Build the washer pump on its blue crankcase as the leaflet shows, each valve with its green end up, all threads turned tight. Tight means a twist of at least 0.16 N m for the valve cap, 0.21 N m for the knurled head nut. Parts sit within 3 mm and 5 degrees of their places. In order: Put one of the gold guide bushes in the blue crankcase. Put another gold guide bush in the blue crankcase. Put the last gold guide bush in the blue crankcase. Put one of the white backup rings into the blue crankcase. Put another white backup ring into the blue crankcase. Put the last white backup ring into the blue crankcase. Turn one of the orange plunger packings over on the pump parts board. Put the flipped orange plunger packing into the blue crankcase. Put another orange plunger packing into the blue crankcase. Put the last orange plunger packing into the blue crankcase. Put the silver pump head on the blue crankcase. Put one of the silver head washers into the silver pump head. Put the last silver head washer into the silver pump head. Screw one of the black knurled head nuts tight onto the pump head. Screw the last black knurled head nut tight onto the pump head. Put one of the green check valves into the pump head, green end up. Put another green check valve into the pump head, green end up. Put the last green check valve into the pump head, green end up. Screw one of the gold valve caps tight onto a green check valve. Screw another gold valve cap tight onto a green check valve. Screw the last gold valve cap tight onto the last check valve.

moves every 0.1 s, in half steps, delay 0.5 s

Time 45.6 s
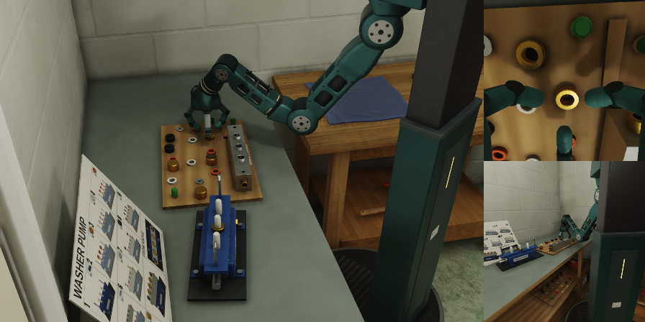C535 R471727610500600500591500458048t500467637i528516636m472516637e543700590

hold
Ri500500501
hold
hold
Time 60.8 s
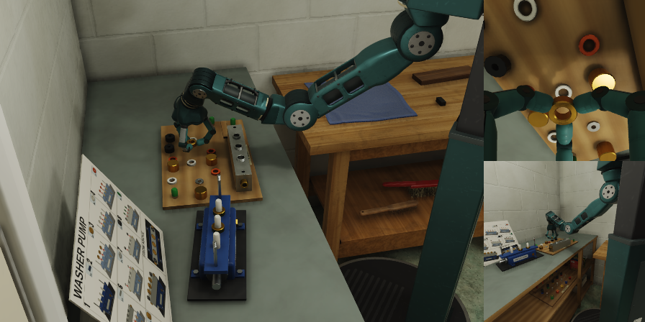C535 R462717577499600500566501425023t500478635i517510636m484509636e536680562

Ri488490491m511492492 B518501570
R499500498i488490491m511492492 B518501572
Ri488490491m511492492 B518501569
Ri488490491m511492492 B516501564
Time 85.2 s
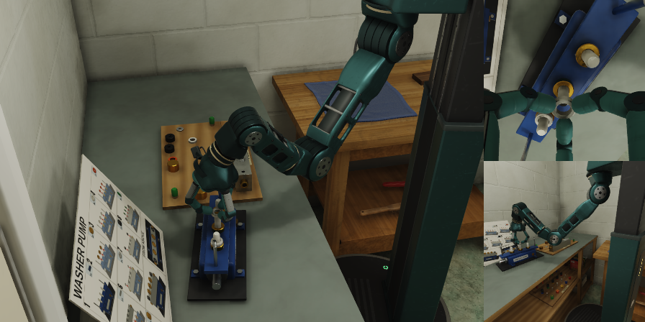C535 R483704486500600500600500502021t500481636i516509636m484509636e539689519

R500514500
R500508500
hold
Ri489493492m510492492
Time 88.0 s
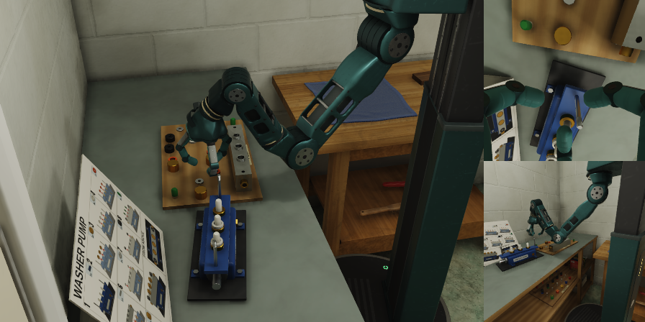C535 R475696527497600498596502473048t500467637i527516637m472516637e531691539

R478524604501522502500
R478522604501522502500
R479522606500520500500
R479524606501520502500
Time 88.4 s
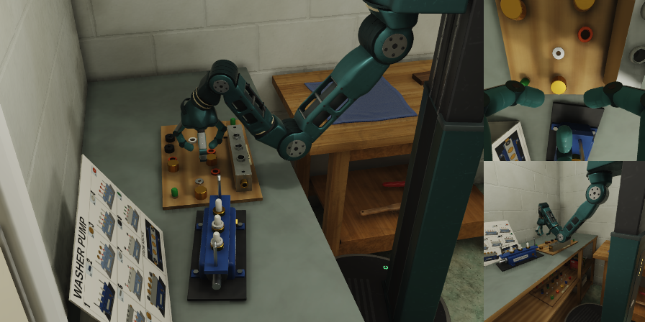C535 R470701551500600500591500458048t500467637i527516637m472516637e530693551

R479526606501522502500
R480532600501520502500
R481540592501518502500
R486546572501514502500
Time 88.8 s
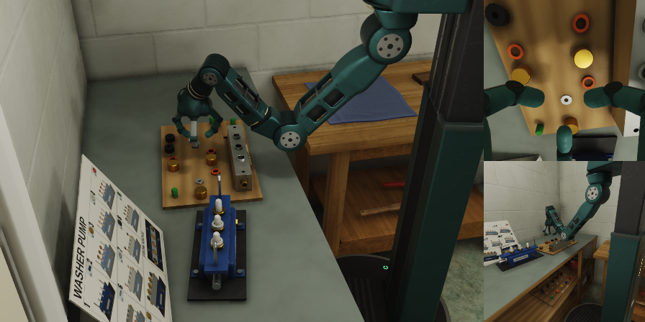C535 R465707574500600500583499444048t500467637i527516637m472516637e529692563

R490546551501510502500
R494540528503506500500
R497530510
R500516500
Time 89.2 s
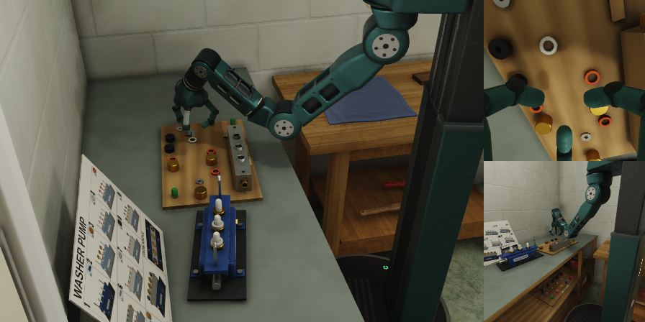C535 R461713596500600499573499432048t500467637i527516637m472516637e528690573

hold
hold
R499516498t500503500i497499500m503498500
R500532497t500505500i496497500m505497500
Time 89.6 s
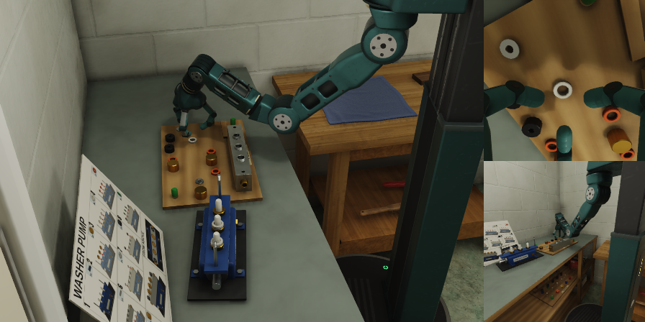C535 R459722606500600500568500427048t500467637i527516637m472516637e529690575

R500536497
R500530500t500505500i495497500m505497500
R500522500t500505500i496497500m505497500
R500512500t500505500i495497500m505497500
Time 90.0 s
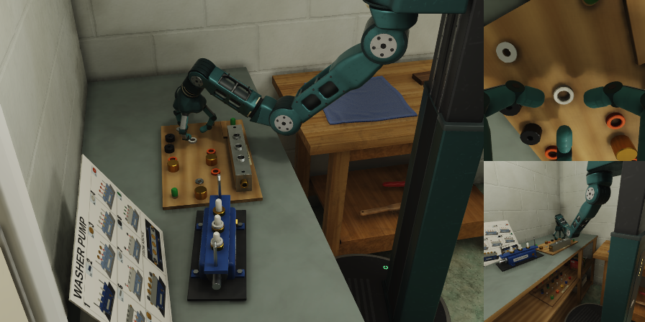C535 R459724606500600500568500427048t500468637i527516637m472516637e530691575

R500506500i495497500m505497500
Rt500503500i496497500m504497500
R502506499t500503500i496497500m504498500
Rt500504500i499500500m501500500
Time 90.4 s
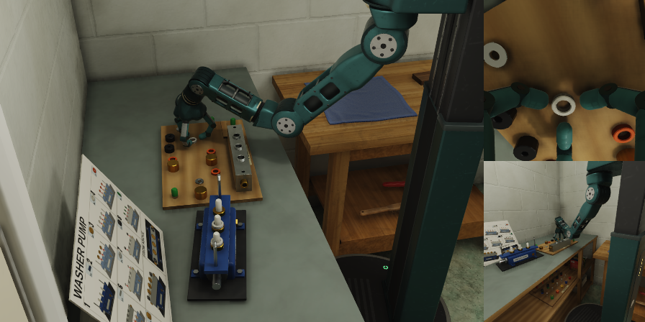C535 R459731606500600500568500427035t500474637i522513637m478513637e531692574

Rt500500499i498499499m502499499
Rt500501498i496497497m504497497
hold
hold
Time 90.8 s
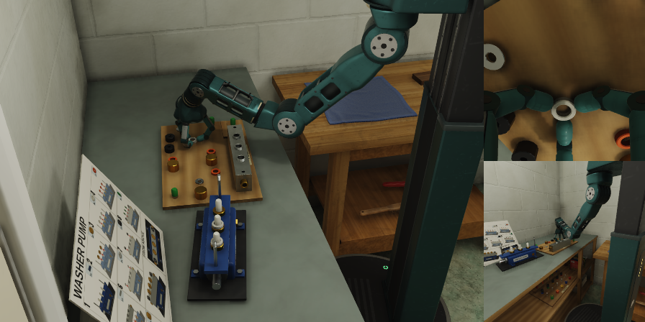C535 R458732606500600501568501427025t500478637i517510637m483510636e531693574

R502492493t500503498i495497497m505497497
R505478481499496498500t500509495i488493492m512493492
R509462457500488500500t500514491i481489485m519489485
R515454432500484500500t500515491i480488484m520489484
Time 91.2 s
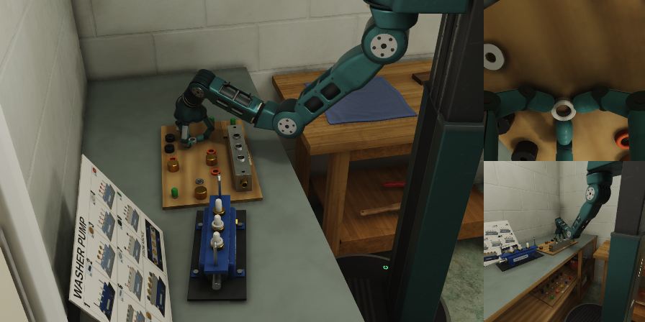C535 R459732606500600501568501427023t500478636i517510636m484509636e531693574

R521452414500480500500t500513492
R522454406499476498500t500511494i482490485m519489484
R523458403499476498500t500510495i483490486m518490485
R521458401499476498500t500509495i484491487m517490486
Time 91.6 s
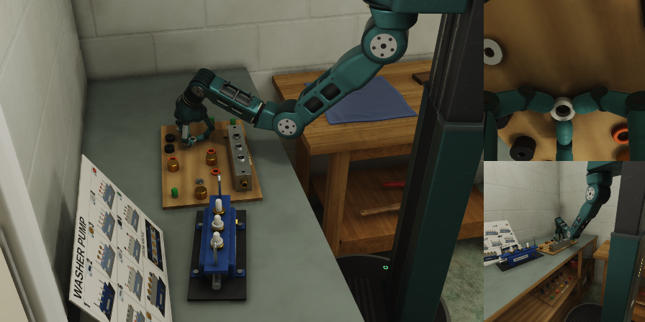C535 R459729603500600500570500429021t500480635i516509635m485509635e532693572

R523458400499476498500t500508496i485491488m516491487
R523460400499476498500i486492489m515491488
R523460400499476498500t500507497
R523460403499476498500m514492488
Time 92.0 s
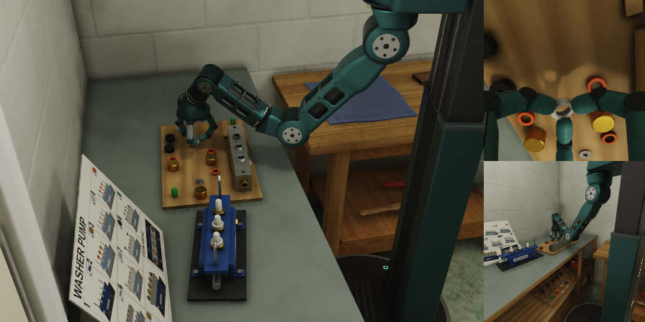C535 R464719584500600501581501441020t500481634i515509636m485509636e534696564

R523460403499476498500i487493489
R521458401498476501500
R523458400498476504500t500506498i487493490m514492489
R524460402498476507500
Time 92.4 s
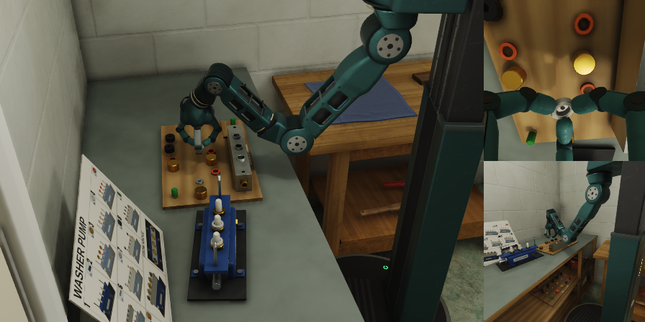C535 R469710563500600501590501456020t500481634i515509636m485509636e534696555

R524460402496476511500
R524460402496476514500
R524466402496474511500
R523476403497476505500i488493490m513492489
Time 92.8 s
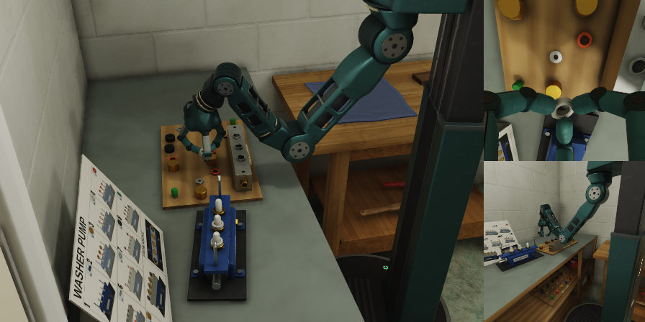C535 R474701541499600500596501473020t500481634i515509636m485509636e532694544

R519496411499478496500
R516518426504482489500
R508540455506488488500
R502550480506496488500
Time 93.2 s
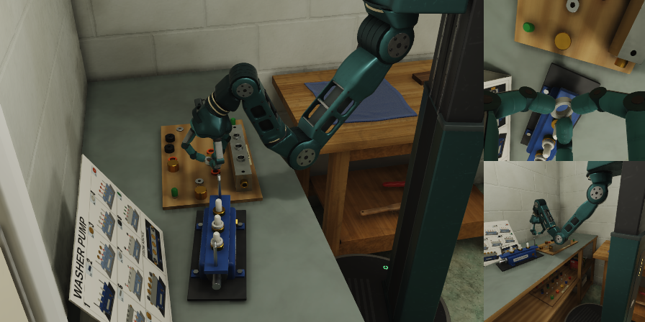C535 R479692519490599497599510491020t500480635i515509636m485509636e534692533

R501544494503500490500
R500530500
R500516503
R500504500500500500500
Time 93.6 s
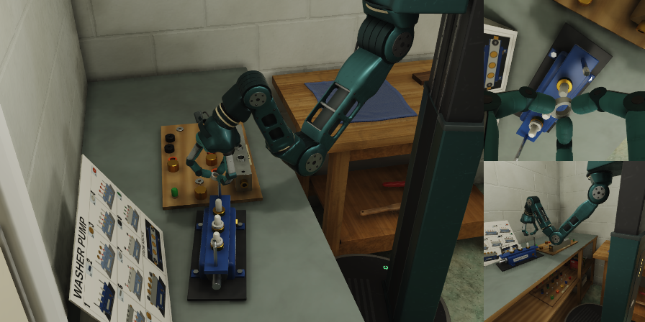C535 R483693501494600498600506507020t500480635i515509636m485509636e536690525

hold
hold
R511496501
R528494500
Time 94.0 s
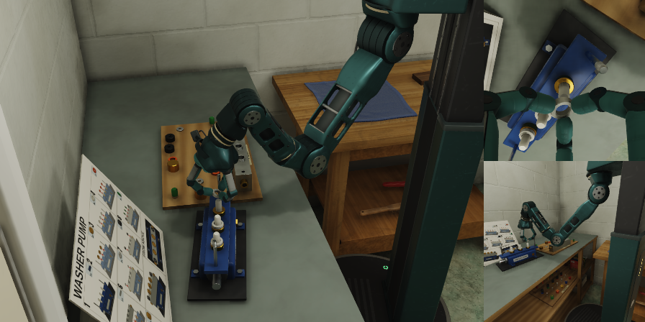C535 R483701500500600500600500508020t500480635i515509636m485509636e538692527

R554500501494500502500
R575510502487498506500t500505498i488494490
R588520499485498507500
R593530498487500503500
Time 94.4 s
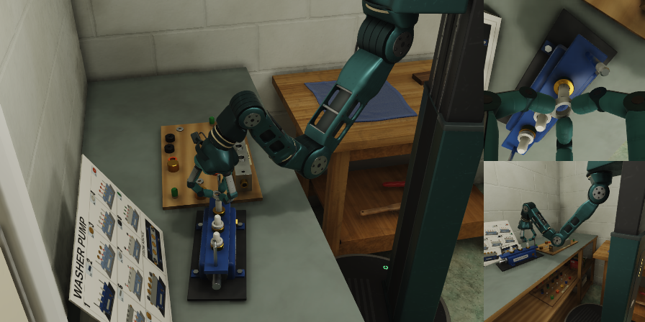C535 R484701500500600500600500508020t500480635i515509636m485509636e538692526

R586550499492500493500
R568566499500498484500
R540572499511498479500
R517572499515500478500
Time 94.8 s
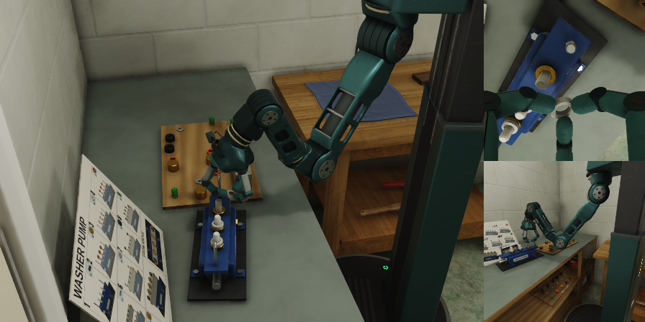C535 R496702500497600493600504508020t500480635i515509636m485509636e549700530

R504564499515500480500
R499550498512500486500i488494490m513492488
R497534500507500492500
R500524500502500496500
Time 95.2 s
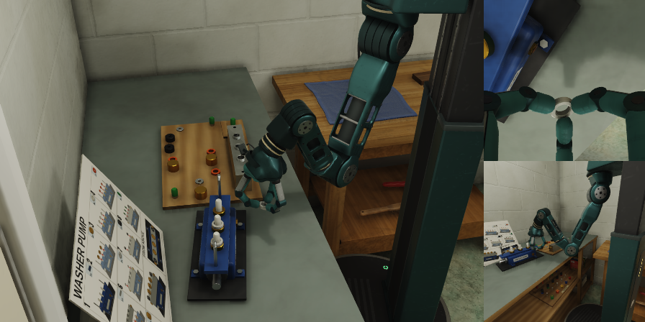C535 R514716500505600492600496509020t500480635i515509636m485509636e561707536

R500514500
hold
hold
Ri487493490m514491488
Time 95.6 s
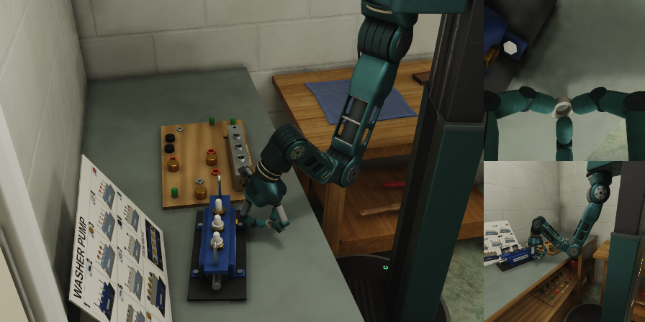C535 R515726500516599500598484508020t500480635i515509636m485509636e561707536

R501500502
R501510502
R500520500
R500522500
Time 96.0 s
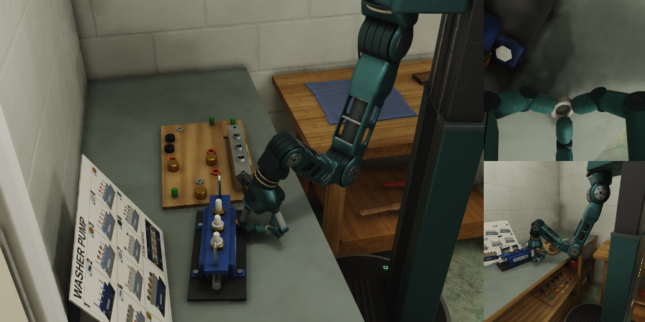C535 R515729500517599501598483508020t500480635i515509636m485509636e562707537

R500518500
R500512500
hold
hold
Rt500504499i490495493m511493491
